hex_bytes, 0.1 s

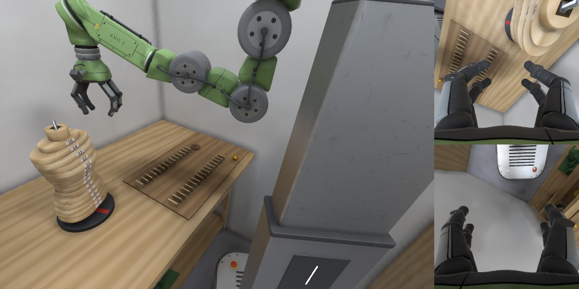R 456 437 696, 0 100 0, -100 0 5, 126, tips 18 -74 147, 18 74 147, -18 74 147, -18 -74 147. L -346 274 602, -1 100 -1, -100 -1 0, 58, tips 19 37 146, 18 -37 146, -18 -37 147, -18 37 146. Base. Camera 637, 4 53 85, 100 -8 0

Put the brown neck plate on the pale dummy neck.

80080080080080080000080080080080080080080080080080080080073B73C8807FC7F96B5889800800800800800800800800800800800800800800800
